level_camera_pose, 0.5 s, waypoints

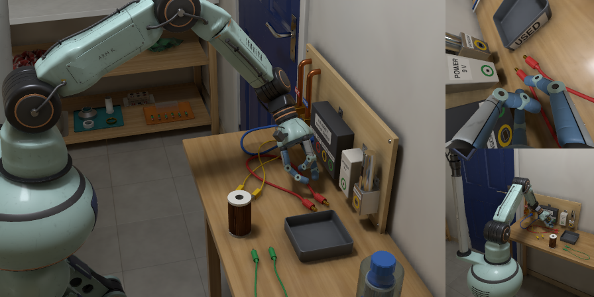R 197 860 1223, 36 71 -60, -45 70 56, 24, tips 0 26 111, 15 9 147, -15 9 147. Base. Camera 920, -2 53 85, 100 3 0
R549715556536571440455570556024t500500500i500500500m500500500 B500500500

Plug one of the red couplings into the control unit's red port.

R552725552535571439455570556024m500500501
